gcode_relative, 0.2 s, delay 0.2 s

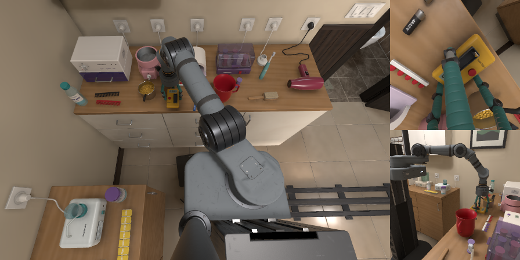R 613 289 26, 1 1 -100, -100 0 -1, 88. Base. Camera -1 168 903, 40 -1 -92, -2 -100 0

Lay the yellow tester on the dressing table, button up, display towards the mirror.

G91 G1 X0.0 Y0.0 Z0.0 A0.0 B0.0 C0.0 S105.7
